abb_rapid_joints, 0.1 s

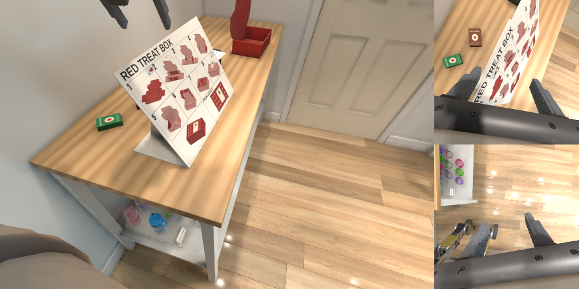R joints 130 57 -102 127 -75 89 -137, 366 -201 310, 27 0 -96, 41 -91 12, 60. L joints 103 68 -74 105 -102 96 -129, 487 362 346, 49 12 -86, 28 -96 3, 84. Torso joints 463. Base. Head 24 47. Camera 113 32 486, 62 28 -73, 41 -91 0
T_ROB_R: MoveAbsJ [129.9,57.0,-102.3,126.9,-74.8,88.8,-136.6], vmax, fine, tool0;
T_ROB_R: g_MoveTo 60.2;
T_ROB_L: MoveAbsJ [102.5,67.9,-74.1,105.0,-101.7,95.8,-129.0], vmax, fine, tool0;
T_ROB_L: g_MoveTo 83.9;
Set_torso [463.2];
Set_base [0.0,0.0,0.0];
Set_head [23.9,47.1];

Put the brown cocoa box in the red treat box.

T_ROB_L: MoveAbsJ [101.5,73.1,-73.3,101.5,-103.0,93.2,-136.4], vmax, fine, tool0;
